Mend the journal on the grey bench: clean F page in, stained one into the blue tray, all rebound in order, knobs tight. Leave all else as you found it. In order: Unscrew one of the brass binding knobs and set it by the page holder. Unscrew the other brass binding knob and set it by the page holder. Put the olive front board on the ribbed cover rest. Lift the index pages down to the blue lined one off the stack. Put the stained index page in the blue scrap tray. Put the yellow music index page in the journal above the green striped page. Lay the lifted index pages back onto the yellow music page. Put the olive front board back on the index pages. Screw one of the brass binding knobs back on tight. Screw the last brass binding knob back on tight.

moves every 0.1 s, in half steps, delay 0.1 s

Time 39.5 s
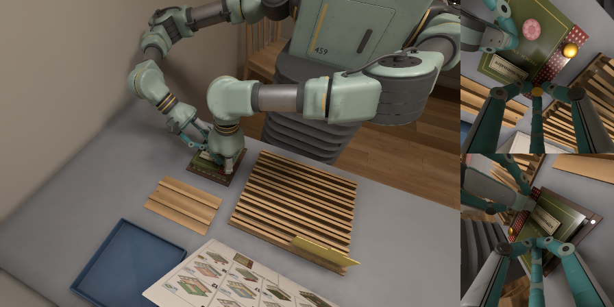C554 R483633354568567470439574527000t500491646i507502647m494503646e447588442 L497632335500600500577500564018t500518647i515491647m485491648e564554320

Lt500492497i494504496m509505495
Lt500488495i490506493m514508493
Lt500491496i492505495m511507494
L503498501500492500500
L503496501500452500500
L503496501500408500500
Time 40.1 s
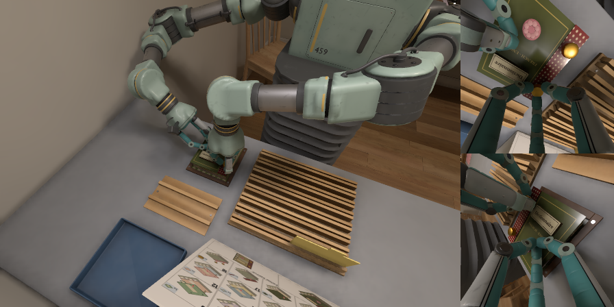C554 R483633354568567470439574527000t500491646i507502647m494502646e447588442 L497632335500600500577500564016t500516647i514492646m487491647e564554320

L504496503500374500500
L504496503500364500500m509509495
L504496503498360501500t500491496i490504496m510510494
L503496501498360501500t500490495i488505494m512511493
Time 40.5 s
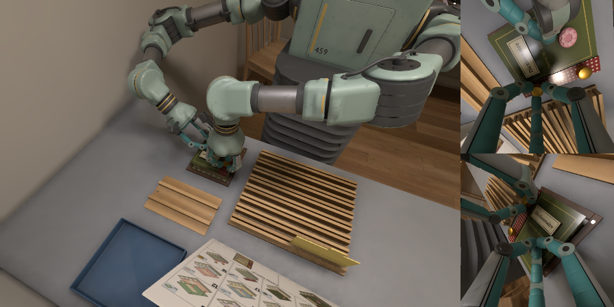C554 R483633354568567470439574527000t500491646i507502647m494502646e447588442 L497632335500600500523500597016t500516646i514493646m487491647e564555320

L503496501499360503500t500489495i487506494m513512492e503520496
L503496501501360502500i487506493
L503496501501362502500
L503496501500362500500
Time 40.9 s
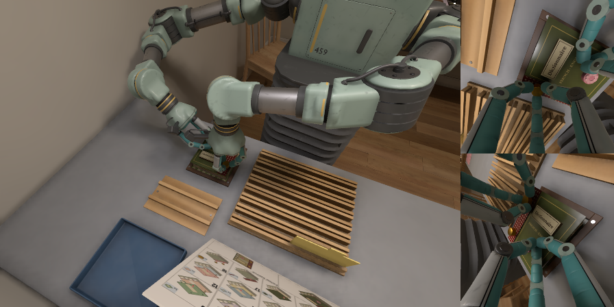C554 R483633354568567469439574527000t500491646i507502647m494502646e447588442 L497632335500600500451500587015t500516646i514492646m487492647e565558319

L503496501500362500500
Re501502497 L504496503500360500500e498526501
L503496501498360501500
L504498503498360501500
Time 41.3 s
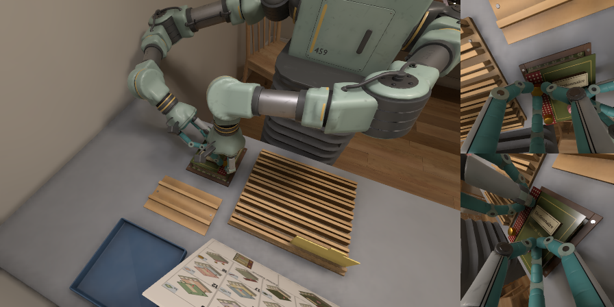C554 R483633354568567469439574527000t500491646i507502647m494502646e447588442 L497632335500600500401500510015t500516646i514492646m486492647e565561318

Rt500504499 L503498501498360501500
L503496501501360502500
L503496501501362502500
Rt500504498 L503496501500362500500
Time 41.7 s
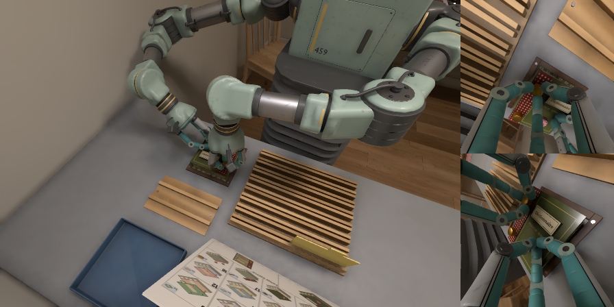C554 R483633354568567469439574527000t500491647i507502647m494503646e447588442 L497632335500600499420500440015t500516646i514493646m486493647e565565318

L503496501500362500500e497532506
L503498501500360500500
L503496501500360500500
L503496501500360500500
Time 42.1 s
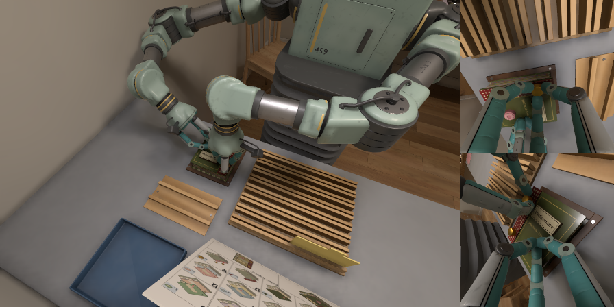C554 R483633354568567469439574527000t500492647i506503647m493503646e447588442 L497632335500600500502500400015t500516646i514493646m486493647e566570318

L503496501500360500500
L503498501498362501500
L504498503498362501500
L504496503498370501500
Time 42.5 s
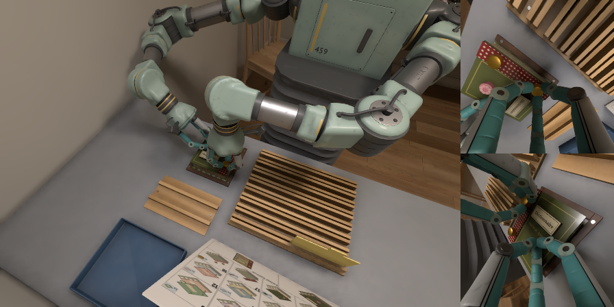C554 R483633354568567469439574527000t500491647i506503647m493503646e447588442 L497632335500600500570500428015t500516646i514493646m486493647e566574319

L504496503501408502500
L503496501501452502500
Ri496498498 Lt500490496i489504495m512508494
L503496501500498500500t500492497i491503496m510507495
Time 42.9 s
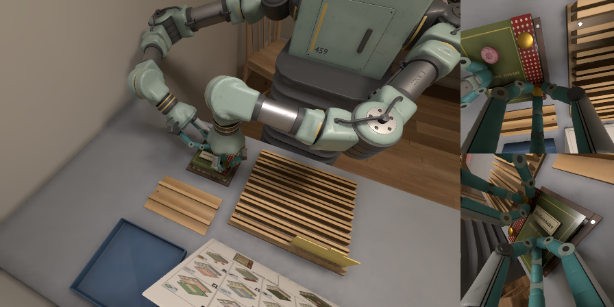C554 R483633354568567470439574527000t500491647i506503647m493503646e447588442 L497632335500600500600500492015t500516646i514493646m486493647e566578320

hold
L503498501500510500500t500494497i493503497m508505496
L503496501500548500500t500498499i498501499m503502499e496496502
L503494501500592500500t500501500i501500500m499500500
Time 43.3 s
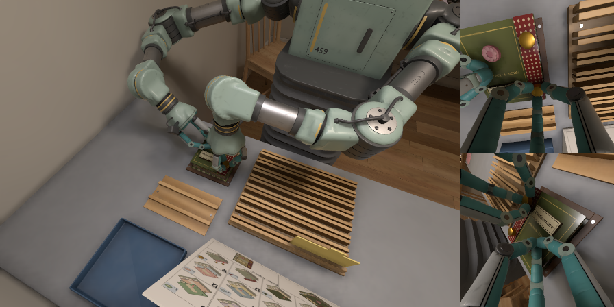C554 R483633354568567469439574527000t500491647i507503647m493503646e447588442 L497632335500600500600500492016t500516647i514492646m486492647e566578320

L504494503500626500500t500502500i502499500m498499500
L503494501500636500500t500503500i503499500m498498500
L503496501500638500500t500504500i504498500m497497500
L503496501500638500500i503499500m496497499
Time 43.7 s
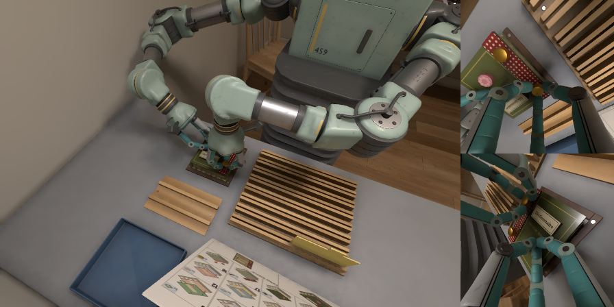C554 R483633354568567470439574527000t500491647i507502647m493503646e447588442 L497631335500600500575500433021t500519647i516491646m484492647e566574319

L503496501500640500500i502499500m497498499
Rt500503498 L503496501500640500500m499499499
L503496501500640500500
L503498501500638500500e497482504
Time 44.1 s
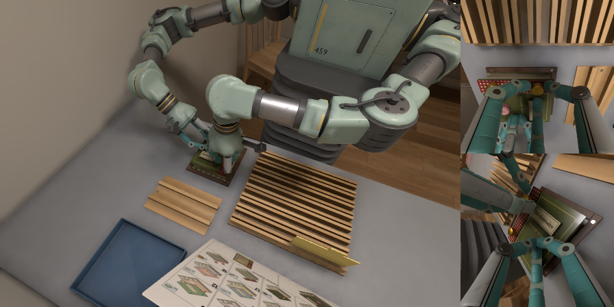C554 R483633354568567469439574527000t500491647i507502647m494503646e447588442 L497631335500600500510500400027t500522647i518490646m481489647e566568318

L503498501500638500500
L503498501500638500500
L504498503500640500500
L503496501500640500500
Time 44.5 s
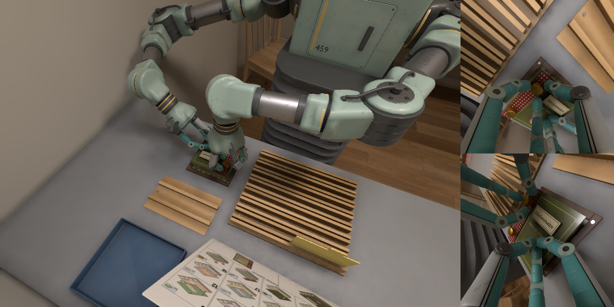C554 R483633354568567470439574527000t500491646i507503647m494503646e447587442 L497631335500600500425500434027t500522647i519490646m481489646e565564318

L503496501500640500500
L503496501500638500500e498486505
L504498503500638500500
L504498503500638500500
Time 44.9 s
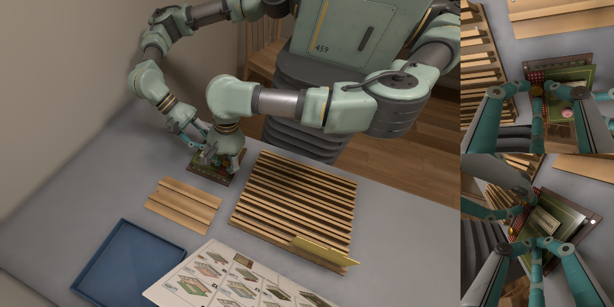C554 R483633354568567469439574527000t500491646i507502647m494503646e447588442 L497631335500600500400500503027t500522647i519490646m481489646e565560319

L503494501500640500500
L502496499500640500500
L504498500500640500500
L504498500500638500500
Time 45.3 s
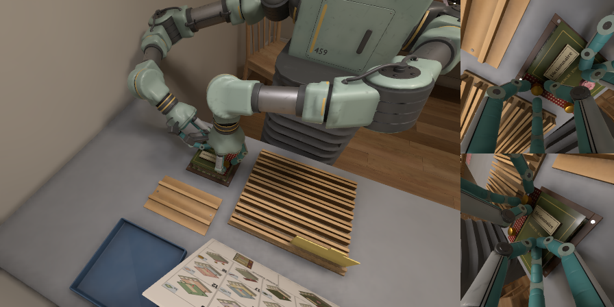C554 R483633354568567470439574527000t500491646i507502647m494502646e447589442 L497631335500600500444500583027t500522647i519490646m481489646e564557319

L503496501500638500500
L503496501500638500500
L503498501500640500500
L503498501500632500500
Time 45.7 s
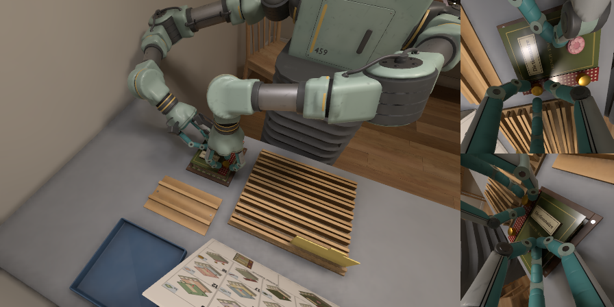C554 R483633354568567470439574527000t500491646i507502647m494502646e447589442 L497631335500600500525501597027t500522647i519490646m481489646e564554320

L503500501500592500500
L503502501500546500500t500495499i497501500m503502500
Lt500494499i496502500m504502500
Lm504502500
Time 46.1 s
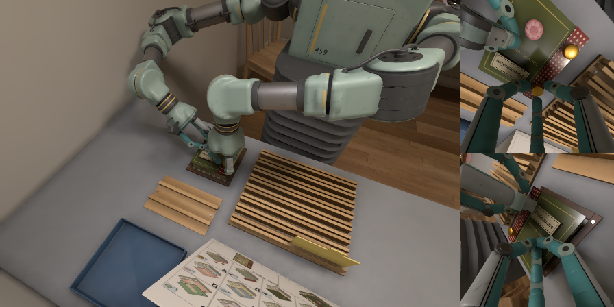C554 R483633354568567470439574527000t500491646i507502647m494502646e447589442 L497631335500600500576500564026t500521647i518490646m481489646e564553320

Lt500495500i496502500m504502500
Lt500501500i496502500m504502500
Li496502500m500501500
Lt500496498i496502498m505503498
Lt500490496i491505495m509506495
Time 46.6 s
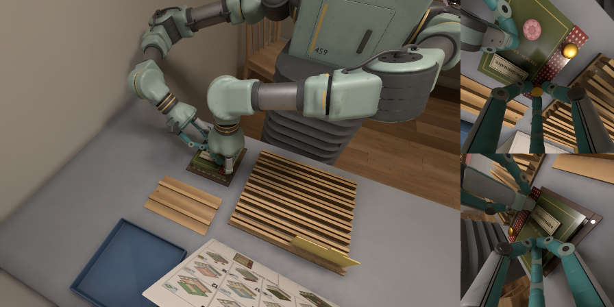C554 R483633354568567469439574527000t500491646i507502647m494502646e447589442 L497632335500600500577500564019t500518647i514492647m485491647e564553320

L505498502500492500500m510506494e497514499
L503498501500454500500t500492497i491505495
Rt500504499 L503496501500408500500
L503496501500374500500
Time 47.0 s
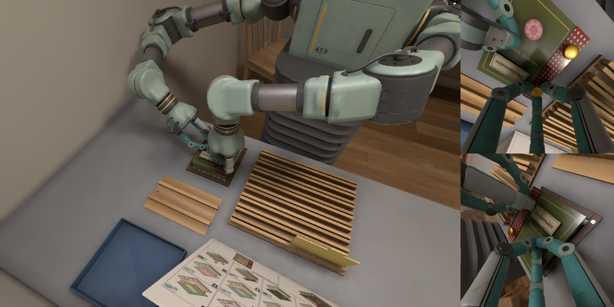C554 R483633354568567470439574527000t500491646i507502647m494503646e447588442 L497632335500600500572500569016t500516646i514492646m486491646e564554320

L504496503500362500500t500492496
Rt500504498 L503496501500360500500t500491496i489506494m511507494
L503496501498362501500t500490495i488506493m512508493
L503496501498362501500i487507493m513508493
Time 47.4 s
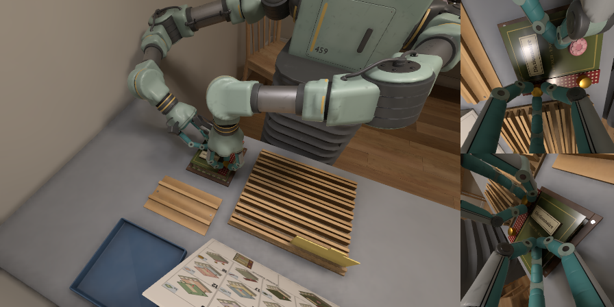C554 R483633354568567470439574527000t500491647i507502647m494503646e447588442 L497632335500600500501500600016t500516646i513492646m486491646e564556320

L504496503498362501500
L505496502501360502500e504522495
L505496502501360502500
L503496501501360502500
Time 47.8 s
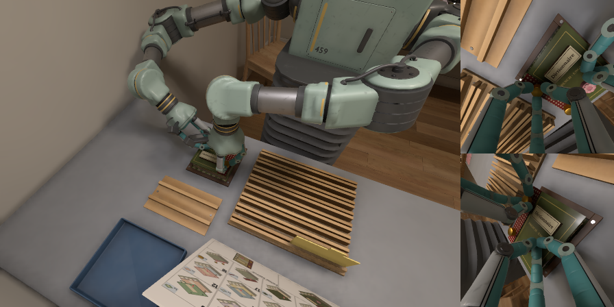C554 R483633354568567470439574527000t500491647i507502647m494503646e447588442 L497632335500600500426500567015t500515646i513492646m486491646e564558319

Ri496499498 L503496501500360500500
L501496502500360500500
Re502502495 L504496503500362500500e499528503
L504496503500362500500
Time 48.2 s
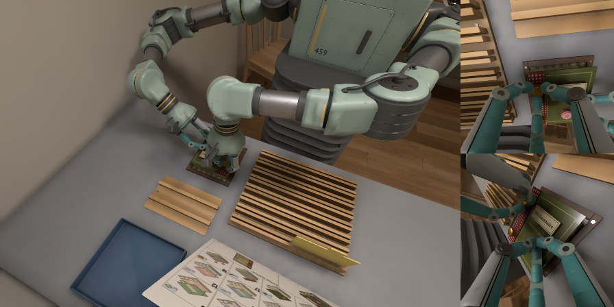C554 R483633354568567470439574527000t500491647i507502647m494503646e447589442 L497632335500600500401500489015t500515646i513492646m486491646e565561318

L504496503500362500500
L503496501498360501500
L501496502498360501500
L501496502500360500500
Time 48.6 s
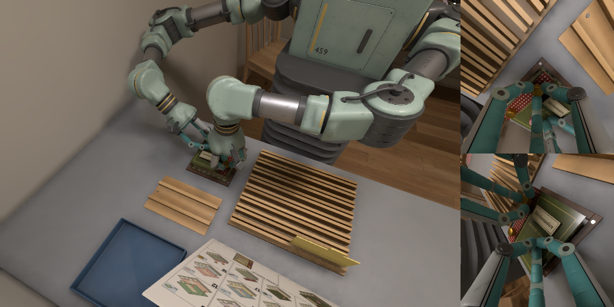C554 R483633354568567470439574527000t500491647i507503647m494503646e447589442 L497632335500600500443500418015t500515646i513492646m486491646e565566318

L501496502501360502500
L503496501501362502500t500490495i486506492e500536504
L503496501500362500500
L503496501500362500500
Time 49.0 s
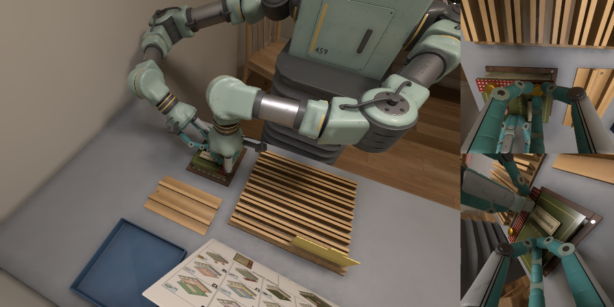C554 R483633354568567470439574527000t500491647i507503647m494503646e447589442 L497631335500600500524500403015t500516646i514492646m487492646e566570318

L501496502500360500500
L503496501498360501500
L503496501500368500500
L503496501500408500500
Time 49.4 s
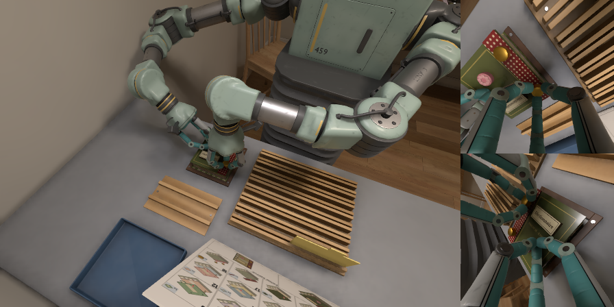C554 R483633354568567469439574527000t500491647i507503647m494503646e447589442 L497632335500600500583500444015t500516646i513492646m486492646e566576319

L503496501500454500500i487506493m513507493
hold
hold
hold
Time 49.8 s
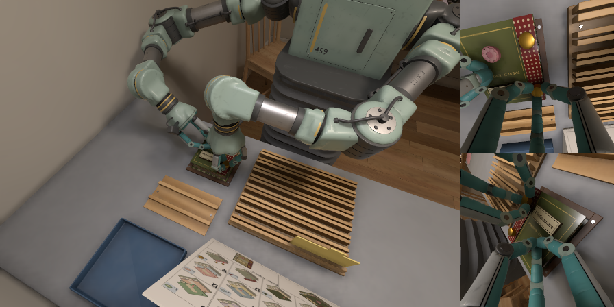C554 R483633354568567469439574527000t500491647i507503647m494503646e447589442 L497631335500600500600500493015t500516646i513492646m486492646e566578320

L503496501500548500500t500495498i493503497m507504497
L503494501500594500500t500501500i499500500m501500500
L503492501500630500500t500502500i502500500m499499500
L503494501500638500500t500503500i503499500m498498500
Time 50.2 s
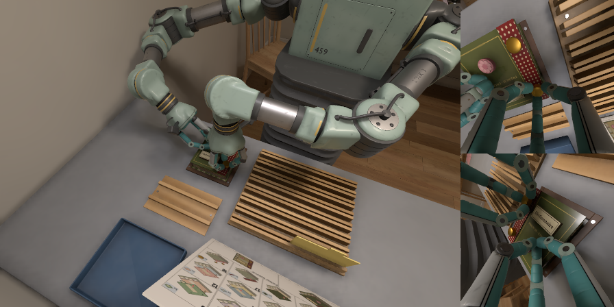C554 R483633354568567470439574527000t500491647i507503647m494503646e447589442 L497631335500600500592499460017t500517646i514491646m485492647e566576319

L503494501500638500500t500503499i503499499m497498499e499476498
L503496501500638500500t500502500
L503496501500638500500t500502500i503499500m498499500
L503498501500640500500
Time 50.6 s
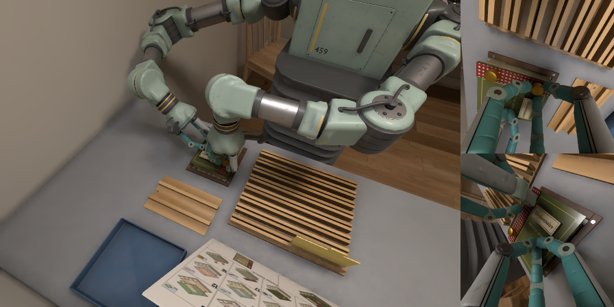C554 R483633354568567469439574527000t500491647i507503647m494503646e447588442 L497631335500600500541500409023t500520646i516490646m483490646e566571319

L503498501500640500500t500502501i502499501m499499501
L503498501502638499500
L503496501500638500500t500501500m499500500
L503496501500638500500
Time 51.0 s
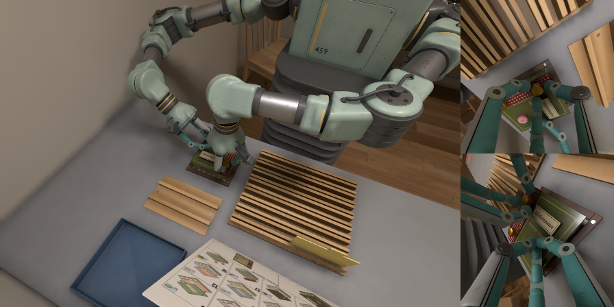C554 R483633354568567469439574527000t500491647i507503647m494503646e447588442 L497631335500600500449500414027t500522647i518489646m482489647e565566318

L503496501500640500500
L503498501500640500500e494486506
L503498501500640500500
L504498503500638500500
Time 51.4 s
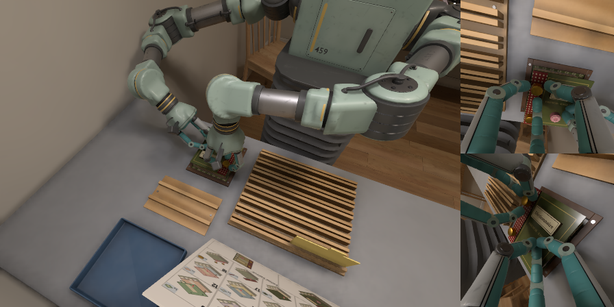C554 R483633354568567469439574527000t500491647i507503647m494503646e447588442 L497631335500600500402500482027t500522646i519489647m481489646e565561319

L503496501500638500500
L503496501500638500500
L503498501500640500500
L504496500500640500500
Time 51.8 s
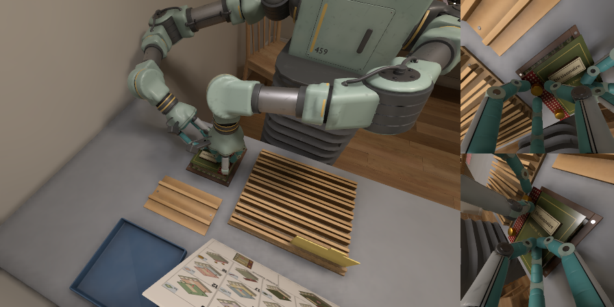C554 R483633354568567470439574527000t500491647i507503647m494503646e447589442 L497631335500600500421500561028t500522646i519489647m481489646e564558319

L503496501500640500500
L504496500500638500500e496494505
L503498501500638500500
L504498500500638500500
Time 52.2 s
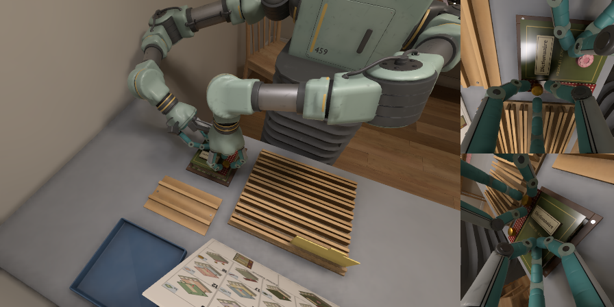C554 R483633354568567470439574527000t500491647i507503647m494503646e447589442 L497631335500600500484500599028t500522646i519489647m481489646e564555320

L503498501500640500500
L503498501500632500500
L503500501500592500500
L503502501500546500500t500497500i497502500m503502500
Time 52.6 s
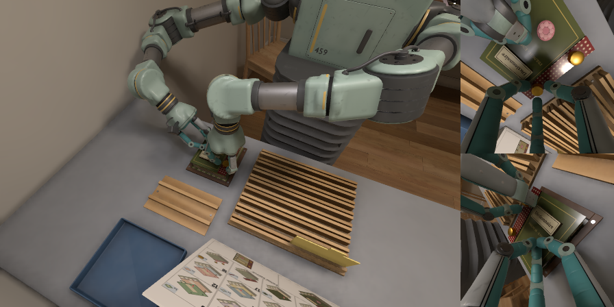C554 R483633354568567470439574527000t500491647i507503647m494503646e447589442 L497631335500600500569500572028t500522646i519489647m481489646e564553320

Lt500496500i496503500m504502500
Lt500496500i496503500
Lt500496500i496503500m504502500
Lt500496500i495502500m504502500
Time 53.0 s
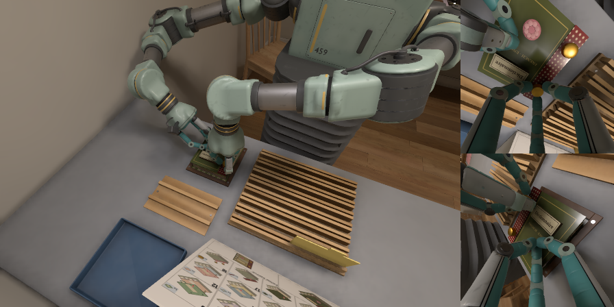C554 R483633354568567470439574527000t500491647i507503647m494503646e447589442 L497631335500600500577500564020t500518646i516491647m484491646e564553320

Lt500501500i499500500m504502500
Lt500497498i495503497m505503497
Lt500493496i490506494m510506494
L503498501500492500500t500490496i488507493m511507493
L504496503500454500500t500493497i490505495m508505495
L504496503500408500500
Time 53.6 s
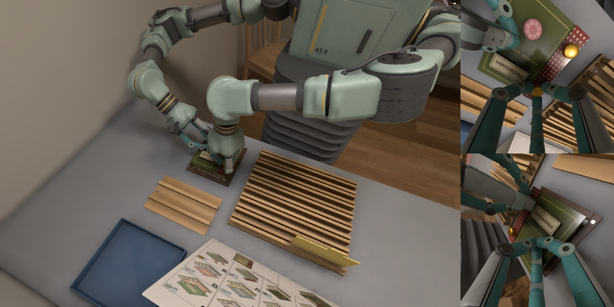C554 R483633354568567470439574527000t500491647i507503647m494503646e447589442 L497632335500600500575500566016t500516646i513493646m486492646e564553320

L504496503500374500500i490506495m509505495e497520499
L503496501500364500500t500493497m509506495
L503496501498362501500t500492497i489507494m511507494
L503496501498360501500t500491496i488508493m512508493
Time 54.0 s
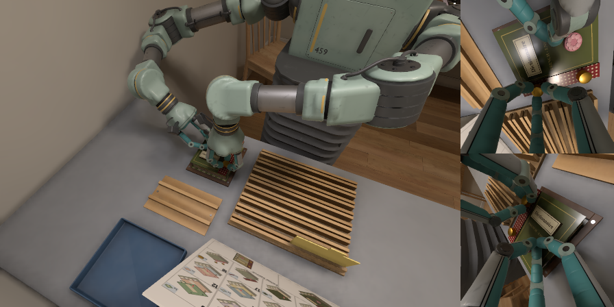C554 R483633354568567470439574527000t500491647i507503647m494503646e447589442 L497632335500600500512500599016t500516646i513492646m486491646e564555320

L504496503498360501500i487508493
L503496501501360502500m512508493
L503496501501362502500
L503496501501362502500
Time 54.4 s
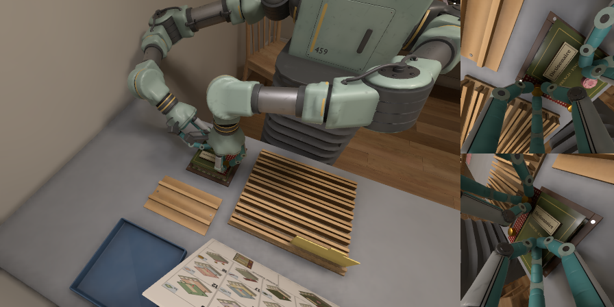C554 R483633354568567470439574527000t500491647i507503647m494503646e447589442 L497631335500600500442500581016t500516646i513492646m486492646e564557319

L504496503500360500500
Re500502496 L504496503500360500500e498526501
L502496504500360500500
L501496502500362500500
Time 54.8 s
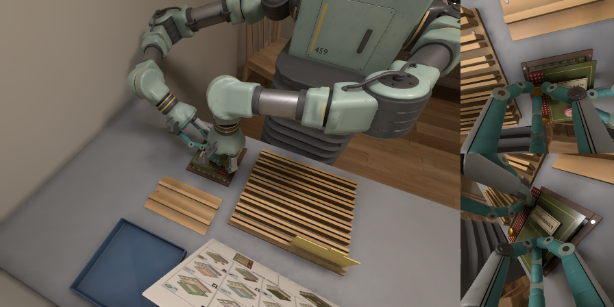C554 R483633354568567470439574527000t500491647i507503647m494503646e447589442 L497631335500600500400500510015t500516646i513493646m486492646e565560319

L501496502498362501500
L503496501498360501500
L503496501498360501500
L503496501501360502500
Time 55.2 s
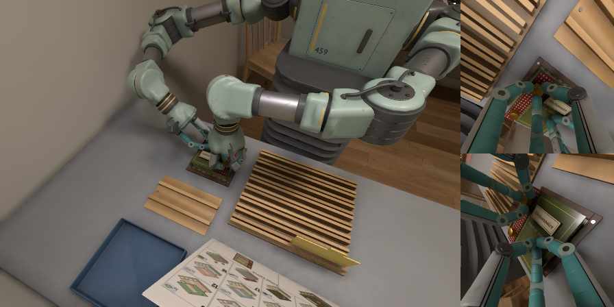C554 R483633354568567469439574527000t500491647i507503647m494503646e447588442 L497631335500600499434500425015t500516646i513493646m487492646e565564318

L503496501501362502500e499532503
L503496501501362502500
L503496501500360500500
L503496501500360500500
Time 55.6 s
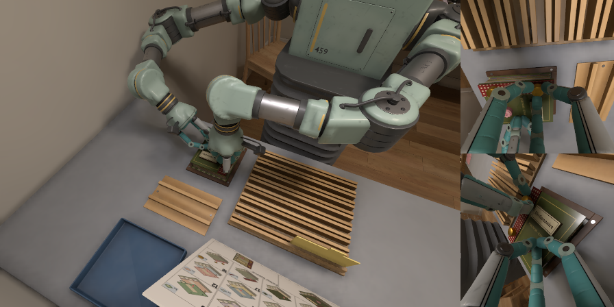C554 R483633354568567469439574527000t500491647i507503647m494503646e447588442 L497631335500600500502500400015t500516646i513493646m487492646e566569318

L503496501500360500500
L503496501500362500500
L503496501500362500500e497536511
L503496501498368501500i487508492m511509493
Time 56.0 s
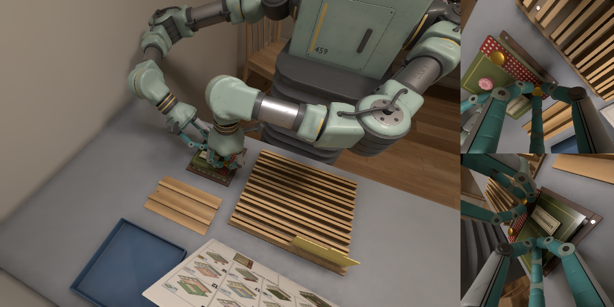C554 R483633354568567469439574527000t500491647i507503647m494503646e447588442 L497631335500600500583500444015t500516646i513493646m487492646e566573319

L503496501498408501500
L503496501498454501500
L503496501500488500500
hold
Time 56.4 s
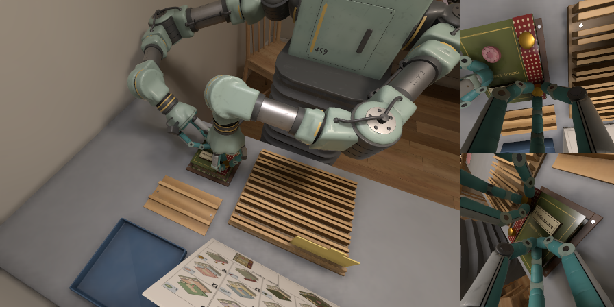C554 R483633354568567469439574527000t500491647i507503647m494503646e447588442 L497631335500600499600500492015t500516646i513493646m486493646e566578320

hold
L503496501500546500500t500493497i490506495m509506496
L503494501500590500500t500497499i497502499m503502499
L503492501500626500500t500501500i501500500m500499500
L503492501500632500500t500502500i502499500m499498500
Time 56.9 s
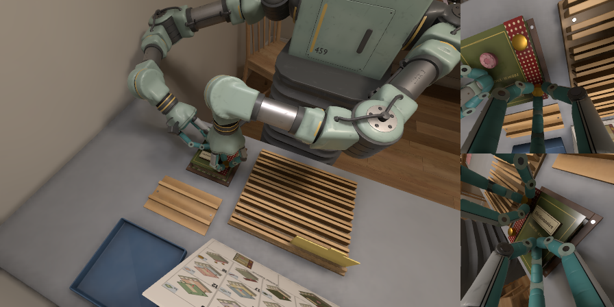C554 R483633354568567470439574527000t500491647i507503647m494503646e447588442 L497631335500600500595500470016t500517646i513492646m485493646e566576320

L503494501500634500500t500503499i503499499m498498499
L503496501500634500500t500503499m497498499
L504498500500634500500t500502500i502499500
L504496500500634500500i503499500m498499500
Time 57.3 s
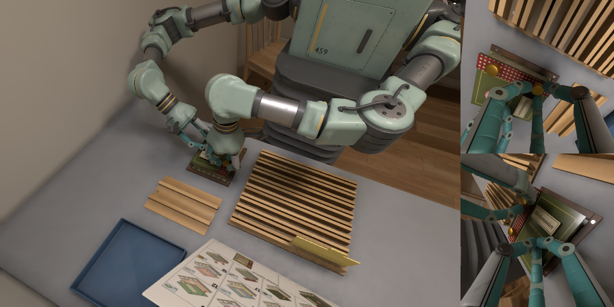C554 R483633354568567469439574527000t500491647i507503647m494503646e447588442 L497631335500600500544500410022t500520646i516491646m484491646e565570319

L504498500500632500500i503498501m499499501e498484501
L503496501500632500500m499499501
L503498501500634500500
L503498501500634500500t500501500
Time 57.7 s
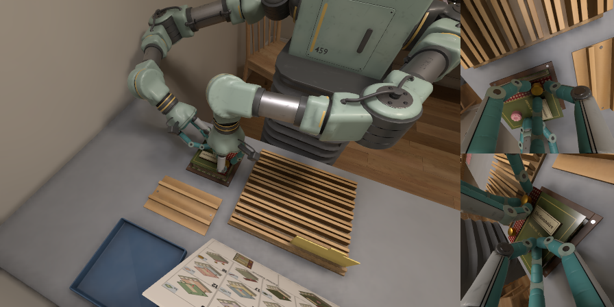C554 R483633354568567469439574527000t500491647i507503647m494503646e447588442 L497631335500600500465500406026t500521646i518489647m482490646e566566318

L503498501500634500500
L503496501500634500500
L503496501500634500500
L503496501500634500500
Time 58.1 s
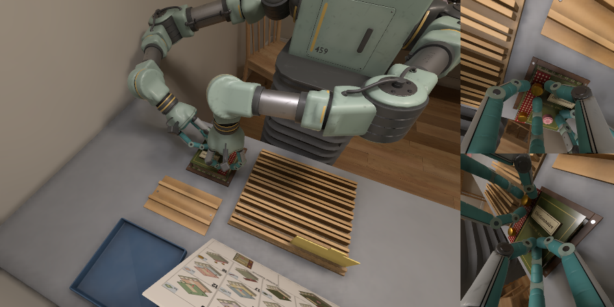C554 R483633354568567469439574527000t500491647i507503647m494503646e447588442 L497631335500600500408500461028t500522646i519489647m481489646e565562318

L504498503500634500500
L503498501500626500500
L504500503500588500500e494498506
L503500501500544500500t500497500i496502500m503502500
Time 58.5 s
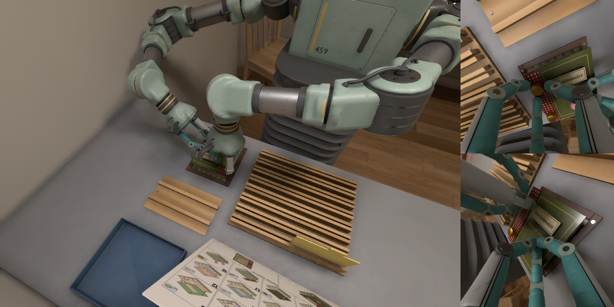C554 R483633354568567469439574527000t500491647i507503647m494503646e447588442 L497631335500600500408500540028t500522646i519489647m481489646e565558319

L503500501t500496500i495503500m504502500
Lt500496500m504502500
Lt500496500i495503500m504502500
Lt500496500i499500499m504502500
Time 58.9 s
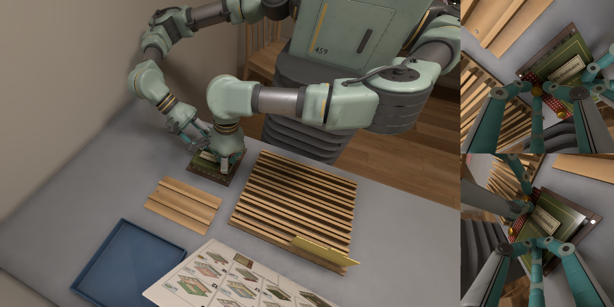C554 R483633354568567470439574527000t500491647i507503647m494503646e447588442 L497631335500600500418500557020t500519646i515491647m484491647e564558319

Lt500496501m501500500
Lt500499499i496502498m503502498
Lt500496498i490506496m508504496
L503498501500492500500t500494496i487508494m511506494
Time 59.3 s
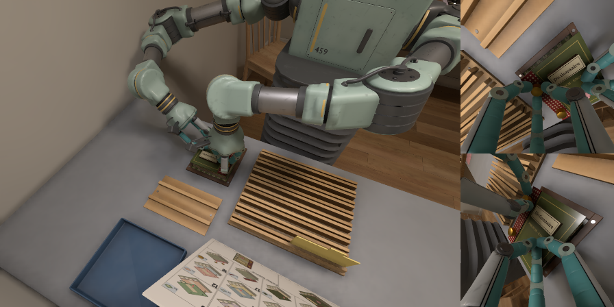C554 R483633354568567469439574527000t500491647i507503647m494503646e447588442 L497631335500600500418500557018t500516647i515491647m485491647e564558319

L503498501500456500500
L504498503500412500500i489506495
L504498503498380501500t500494497i489505495
L504498503498368501500
